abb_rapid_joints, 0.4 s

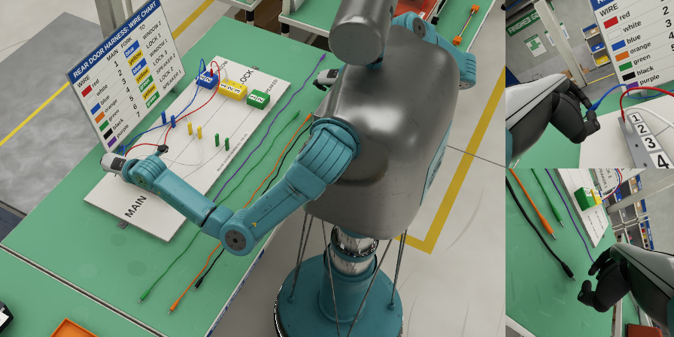R joints -39 36 3 137 -7 -60 23, 275 -371 32, 6 -36 -93, 100 5 4, 5, tips 18 32 106, 18 62 108, 7 43 74. L joints 28 22 -7 84 26 -49 22, 629 293 115, 35 -28 -89, -93 -23 -30, 0, tips 18 -36 106, 19 -55 108, 7 -45 63. Torso joints 392. Base. Camera -252 1070 1443, 32 -56 -77, -87 -49 -1
T_ROB_R: MoveAbsJ [-38.8,35.6,3.2,137.1,-7.1,-60.2,23.5], vmax, fine, tool0;
T_ROB_R: g_MoveTo 5.4;
T_ROB_R: Set_thumb [18.0,32.1,106.3];
T_ROB_R: Set_index [18.2,61.8,108.0];
T_ROB_R: Set_middle [6.7,43.2,74.0];
T_ROB_L: MoveAbsJ [28.5,21.9,-7.1,84.4,25.6,-48.9,22.0], vmax, fine, tool0;
T_ROB_L: g_MoveTo 0.0;
T_ROB_L: Set_thumb [17.6,-35.7,105.9];
T_ROB_L: Set_index [18.6,-55.3,107.9];
T_ROB_L: Set_middle [6.6,-44.9,63.3];
Set_torso [392.0];
Set_base [0.0,0.0,0.0];

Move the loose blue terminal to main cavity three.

T_ROB_R: MoveAbsJ [-38.8,35.6,3.1,137.1,-7.1,-60.3,23.5], vmax, fine, tool0;
T_ROB_R: g_MoveTo 5.5;
T_ROB_R: Set_thumb [18.0,32.2,106.3];
T_ROB_R: Set_index [17.4,61.4,107.4];
T_ROB_R: Set_middle [6.7,43.2,74.2];
T_ROB_L: MoveAbsJ [21.1,18.0,-1.1,88.2,31.7,-42.0,27.4], vmax, fine, tool0;
T_ROB_L: g_MoveTo 0.3;
T_ROB_L: Set_thumb [18.3,-40.2,103.9];
T_ROB_L: Set_index [19.4,-50.7,105.5];
T_ROB_L: Set_middle [6.6,-45.0,63.3];
Set_base [0.1,0.0,0.0];
